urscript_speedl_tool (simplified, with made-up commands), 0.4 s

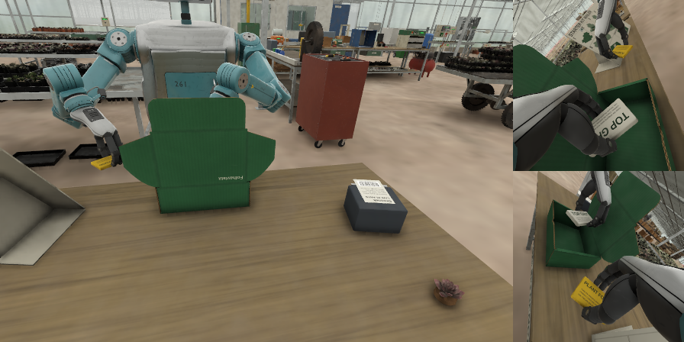R -389 338 650, 0 100 0, 82 0 -57, 45, tips 15 15 124, 21 75 126, 4 76 126. L -141 327 665, 0 100 1, 70 -1 71, 50, tips 14 -9 124, 21 -74 126, 4 -75 126. Base. Camera 1287, 2 49 87, 100 -3 0

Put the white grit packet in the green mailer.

right: speedl(in_tool([0.000, 0.000, 0.000, 0.00, 0.00, 0.00]), a=5)
right: rq_move(174)
right: set_thumb([0.000, 0.000, 0.000])
right: set_index([0.000, 0.000, 0.000])
right: set_middle([0.000, 0.000, 0.000])
left: speedl(in_tool([0.037, -0.073, 0.148, 0.01, 0.00, 0.26]), a=5)
left: rq_move(161)
left: set_thumb([0.000, 0.000, 0.000])
left: set_index([0.000, 0.000, 0.000])
left: set_middle([0.000, 0.000, 0.000])
set_base([0.000, 0.000, 0.000])
